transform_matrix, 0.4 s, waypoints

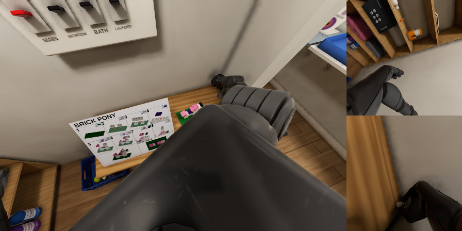R 241 -691 780, 1 -47 -88, 100 3 0, 3, tips 15 33 124, 16 58 125, 7 45 63, -10 41 57, -22 41 51. L 533 355 1129, 97 -21 14, -25 -88 40, 96, tips 15 12 123, 21 -106 124, 4 -106 125, -13 -107 122, -28 -104 102. Base. Head -44 62. Camera 37 -46 1438, 34 -33 -88, -69 -72 0
right matrix: -0.027 1.000 0.015 0.241 0.880 0.031 -0.474 -0.691 -0.474 0.000 -0.881 0.780; gripper: 0.003; thumb: 0.015 0.033 0.124; index: 0.016 0.058 0.125; middle: 0.007 0.045 0.063; ring: -0.010 0.041 0.057; little: -0.022 0.041 0.051
left matrix: -0.036 -0.247 0.968 0.533 0.418 -0.884 -0.210 0.355 0.908 0.397 0.135 1.129; gripper: 0.096; thumb: 0.015 0.012 0.123; index: 0.021 -0.106 0.124; middle: 0.004 -0.106 0.125; ring: -0.013 -0.107 0.122; little: -0.028 -0.104 0.102
base: 0.000 0.000 0.000
head: -0.768 1.081

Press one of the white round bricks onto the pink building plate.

right matrix: -0.239 0.964 0.113 0.229 0.846 0.264 -0.463 -0.627 -0.476 -0.015 -0.879 0.812; gripper: 0.001; thumb: 0.017 0.045 0.120; index: 0.019 0.046 0.121; ring: -0.010 0.042 0.057; little: -0.021 0.041 0.051
left matrix: -0.035 -0.246 0.969 0.533 0.419 -0.884 -0.210 0.355 0.907 0.398 0.134 1.129
head: -0.766 1.080
